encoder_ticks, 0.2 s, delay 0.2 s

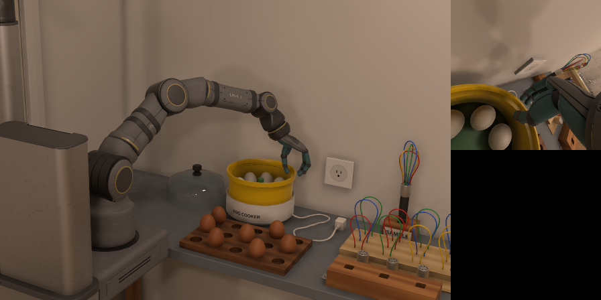R joints 2 52 -31 61 -3 49 49, 603 -249 982, -4 3 -100, 41 -91 -5, 23, tips 13 22 104, 18 57 106, 4 57 105. Torso joints 576. Base. Camera -1160 -934 1701, 84 43 -33, 47 -88 3
2072,2640,1700,2737,2017,2600,2610,23,13,22,104,18,57,106,4,57,105,576,0,0,2048

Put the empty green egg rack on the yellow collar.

1932,2450,1671,2966,1950,2550,2610,34,13,16,104,18,63,106,4,63,105,576,0,0,2048
